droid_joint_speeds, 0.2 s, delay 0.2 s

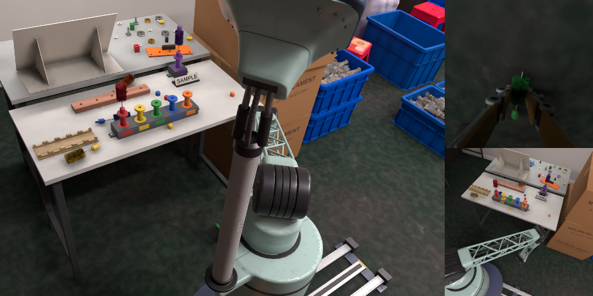R joints 38 107 92 162 35 -19, 525 -315 40, 31 -2 -95, 6 100 0, 33. Torso joints 23. Base. Camera -435 635 1858, 56 -49 -67, -57 -81 11

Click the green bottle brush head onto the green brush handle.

[0.00, 0.02, -0.03, 0.00, -0.01, 0.00, 0.84, 0.077, 0.000, 0.000, 0.00]
